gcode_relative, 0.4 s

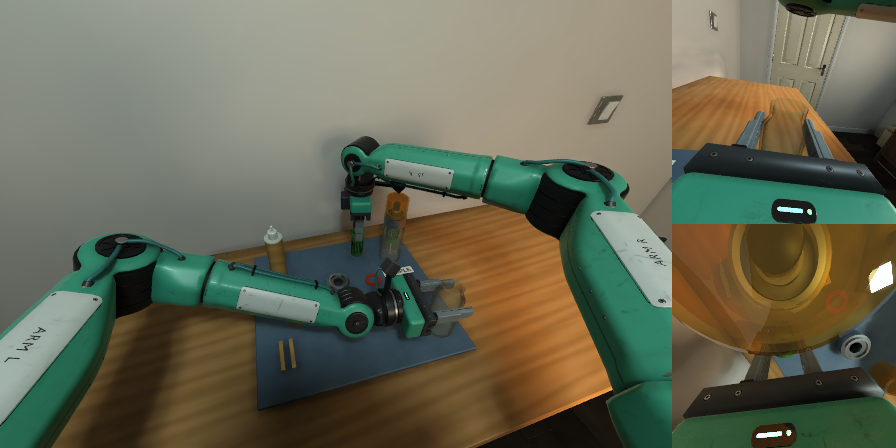R 691 -170 88, 0 -1 -100, -99 17 -1, 39. L 436 -305 101, -1 -100 -2, -100 1 -1, 57. Camera 142 -16 532, 79 -14 -60, -17 -99 0

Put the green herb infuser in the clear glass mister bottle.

T1 G91 G1 X-17.1 Y5.9 Z38.7 A0.2 B0.4 C8.5 S32.8
T2 G91 G1 X-3.8 Y25.5 Z18.7 A0.1 B0.1 C0.0 S48.6
